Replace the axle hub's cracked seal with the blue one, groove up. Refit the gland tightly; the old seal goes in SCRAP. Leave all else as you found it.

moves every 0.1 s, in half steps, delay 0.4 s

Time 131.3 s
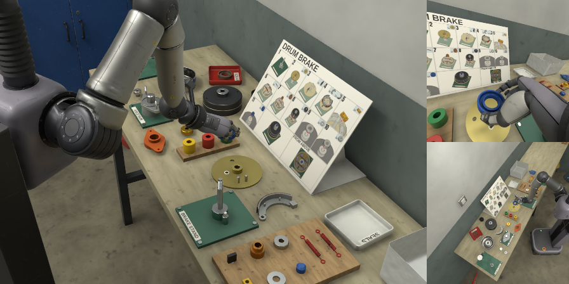C535 R507684527520579558595500468032t513510604i513571605m505538553r492536547e472581487

R496498501
hold
hold
hold
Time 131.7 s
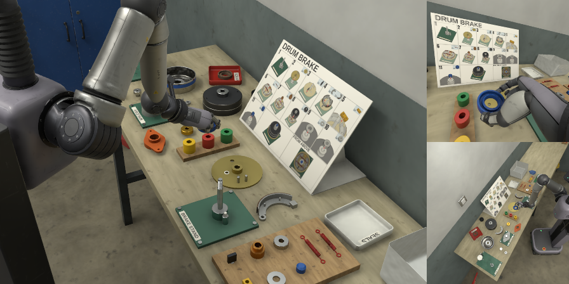C535 R498684533516579559596500474032t513510604i513571605m505538553r492536547e468581489

B501504498
Rt500510499 B503512495
B505521492
R494498506500500500500 B507529488
B509537485
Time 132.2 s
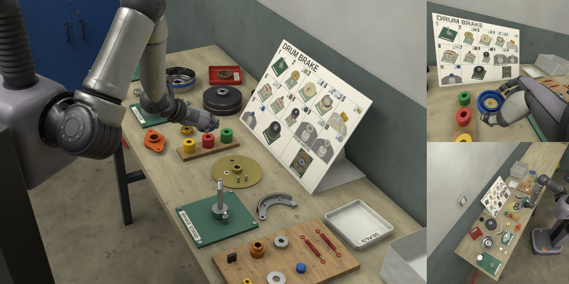C535 R497684533516579559596500474032t513510604i513571605m505538553r492536547e468581489

B511545482
B513551479
R497500501 B515557476
B516562474
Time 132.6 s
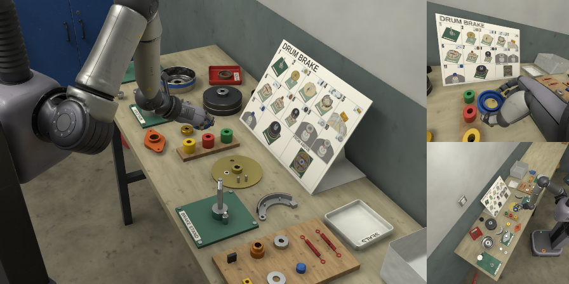C535 R492684538518579559596500471032t513510604i513571605m505538553r492536547e461581496

B517566473
B518569471
B519571470
B519572470
